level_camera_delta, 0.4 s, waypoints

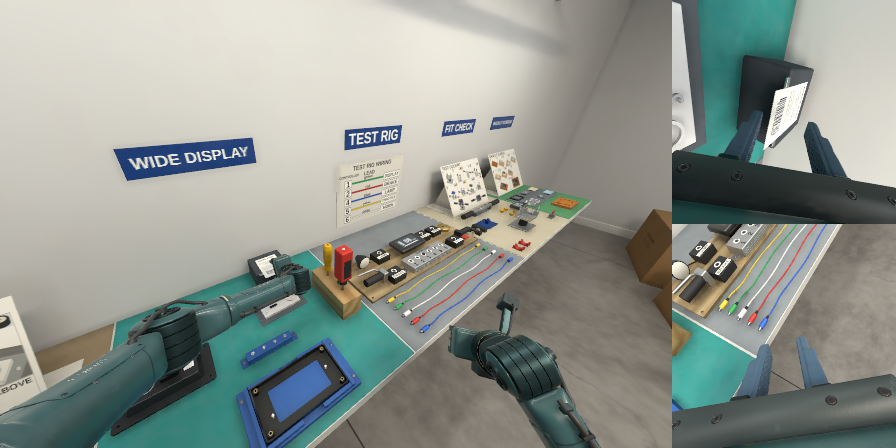R 285 456 323, 20 70 69, 96 0 -28, 30. L -207 514 622, -52 44 73, -25 -90 36, 51. Base. Camera 607, 0 47 88, 100 0 0

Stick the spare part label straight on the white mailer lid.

R500500500500500500500 L500500500500500500460 B500500500
